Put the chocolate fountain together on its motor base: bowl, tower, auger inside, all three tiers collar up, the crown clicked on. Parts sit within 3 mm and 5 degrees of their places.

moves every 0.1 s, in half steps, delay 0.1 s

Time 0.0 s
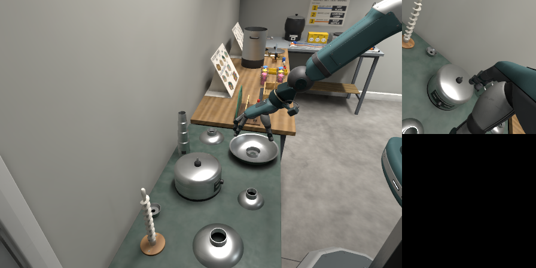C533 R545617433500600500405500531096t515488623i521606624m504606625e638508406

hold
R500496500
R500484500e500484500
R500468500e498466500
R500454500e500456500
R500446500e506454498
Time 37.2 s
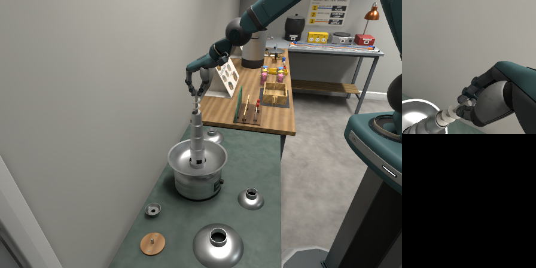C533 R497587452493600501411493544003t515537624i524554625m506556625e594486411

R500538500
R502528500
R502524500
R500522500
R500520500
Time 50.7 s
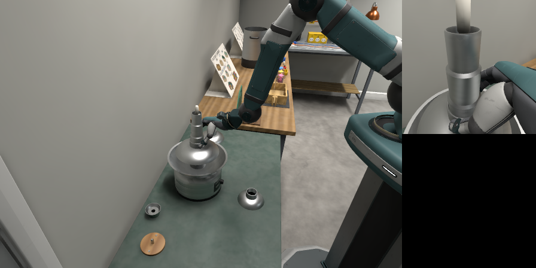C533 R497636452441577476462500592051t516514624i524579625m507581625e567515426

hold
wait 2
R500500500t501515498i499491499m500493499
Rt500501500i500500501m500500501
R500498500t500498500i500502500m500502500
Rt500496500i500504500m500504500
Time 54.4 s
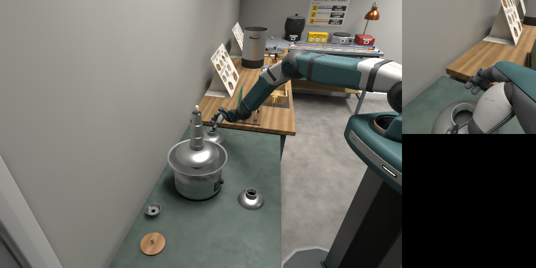C533 R516673541436576506509500600071t515504624i524589625m507590625e582566463

R500502500t500505500i500495500m500495500
R500512500t501509500i499496500m500496500
R500520500t500504500i500496500m500496500
R500528500t500510500i500495500m500495500
R500530500t500499500i500499500m500499500
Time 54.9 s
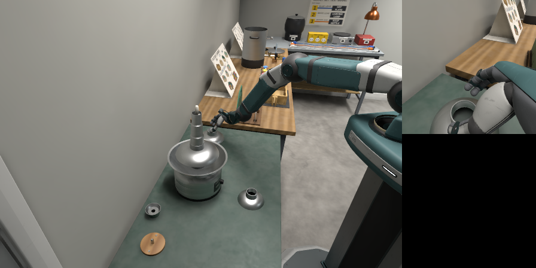C533 R516676541436576506509500600061t515510624i524585625m507586625e582569463

R500528500
R500520500
R500510500
hold
hold
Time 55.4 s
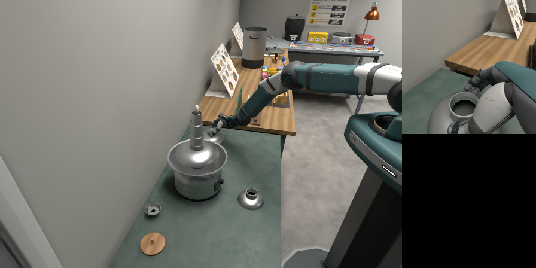C533 R516681541436576506509500600061t515509624i524584625m507585625e582576462

Rt500506500i500494500m500494500
Rt500512500i500488500m500488500
Rt500512500i500488500m500488500
Rt500502500i500497500m500496500
Rt500509499i499499500m500498499
Rt501521496i499494498m499493497
Rt502529493i499489498m499489496
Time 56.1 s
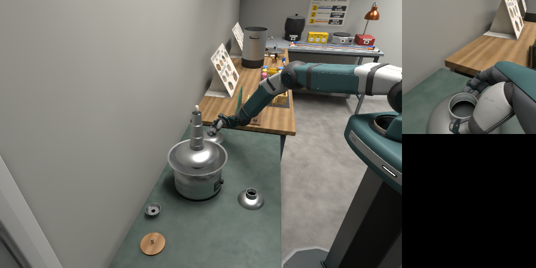C533 R516681541436576506509500600047t515515624i524577626m507578625e582576462

Ri499488498
Rt502528493i499485497m500484496
hold
hold
R500484500
R500464500
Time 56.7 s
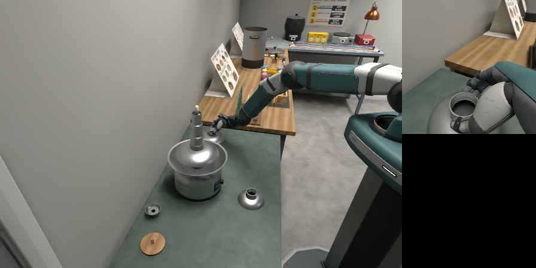C533 R516680541436577506509500600044t515517624i524576625m506577625e582574463

R498440496
R497424490500498498500
R497408482
R494400474498498500500
R491396467498496500500
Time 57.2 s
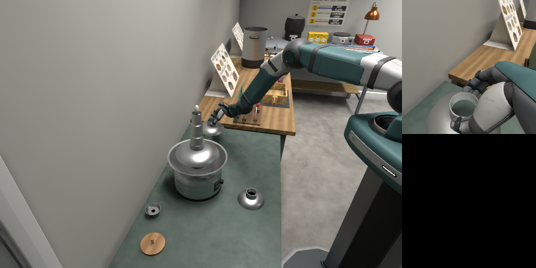C533 R516662538436577505508500600044t515517624i524576625m506577625e581557463

R489398461500494500500
R486400455500494500500
R486400451500494500500
R486404447500492500500
R483406441498492498500
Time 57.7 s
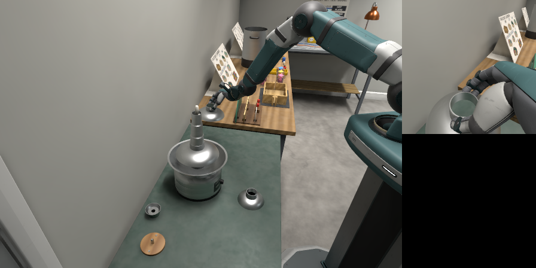C533 R513636527436577502504500600044t515517624i524576625m506577625e582530456

R483408437498492498500
R483410435500492500500
R482414433500490500500
R482416429500490500500
R480420425500488500500
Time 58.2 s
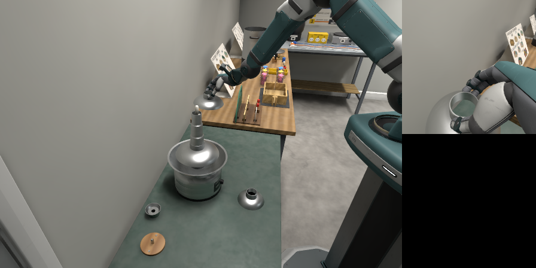C533 R510610509436577497495500600044t515517624i524576625m506577625e587505440

R480422423500488500500
R479426421498488500500
R477428418498488500500
R477434414500486500500
R478438409500484500500
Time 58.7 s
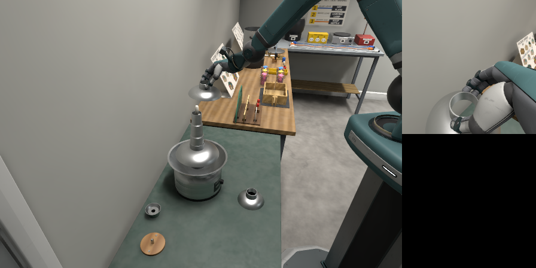C533 R505590488437577489484500599044t515517624i524576625m506577625e594491425

R478446406500484498500
R476452404498482500500
R474464400500482500500
R474478402500482500500
R479500413500484500500
